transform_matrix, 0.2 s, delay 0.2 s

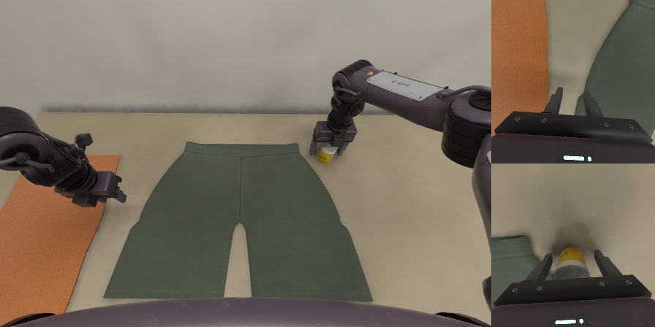R 618 -268 223, 0 0 -100, 0 -100 0, 82. L 405 340 302, 18 0 -98, 0 -100 0, 40. Base. Head 0 54. Camera 129 1 841, 58 0 -82, 0 -100 0
right matrix: 1.000 0.004 0.002 0.618 0.004 -1.000 0.002 -0.268 0.002 -0.002 -1.000 0.223; gripper: 0.082
left matrix: 0.984 0.003 0.176 0.405 0.003 -1.000 0.001 0.340 0.176 -0.001 -0.984 0.302; gripper: 0.040
base: 0.000 0.000 0.000
head: -0.001 0.949

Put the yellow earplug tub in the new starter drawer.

right matrix: 1.000 0.005 0.001 0.617 0.005 -1.000 0.001 -0.268 0.001 -0.001 -1.000 0.224; gripper: 0.043
left matrix: 0.985 0.003 0.175 0.405 0.003 -1.000 0.002 0.340 0.175 -0.001 -0.985 0.302
head: -0.001 0.951
